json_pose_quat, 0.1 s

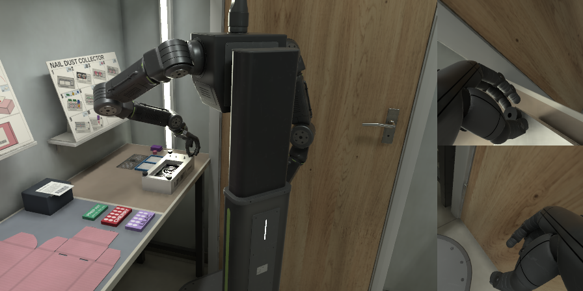R 124 -212 525, -13 22 -97, 89 -41 -22, 22, tips 12 15 104, 13 64 105, 5 37 62, -9 34 55, -18 33 49. L 349 32 836, -2 1 -100, -30 95 1, 20, tips 14 -24 104, 20 -55 104, 5 -57 105, -9 -35 47, -18 -35 43. Base. Camera -882 588 1400, 81 -46 -36, -48 -88 2
{"right": {"position": [0.124, -0.212, 0.525], "rotation": [0.131, -0.839, -0.529, -0.003], "gripper": 0.022, "thumb": [0.012, 0.015, 0.104], "index": [0.013, 0.064, 0.105], "middle": [0.005, 0.037, 0.062], "ring": [-0.009, 0.034, 0.055], "little": [-0.018, 0.033, 0.049]}, "left": {"position": [0.349, 0.032, 0.836], "rotation": [0.010, 0.151, -0.988, -0.005], "gripper": 0.020, "thumb": [0.014, -0.024, 0.104], "index": [0.020, -0.055, 0.104], "middle": [0.005, -0.057, 0.105], "ring": [-0.009, -0.035, 0.047], "little": [-0.018, -0.035, 0.043]}, "base": [0.000, 0.000, 0.000]}

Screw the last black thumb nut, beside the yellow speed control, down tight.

{"right": {"index": [0.012, 0.064, 0.105], "middle": [0.005, 0.036, 0.062], "little": [-0.018, 0.034, 0.049]}, "left": {"position": [0.354, 0.035, 0.836], "rotation": [-0.002, 0.437, -0.899, -0.001], "gripper": 0.021, "thumb": [0.013, -0.023, 0.104], "index": [0.020, -0.057, 0.105], "ring": [-0.009, -0.035, 0.050], "little": [-0.018, -0.035, 0.044]}}
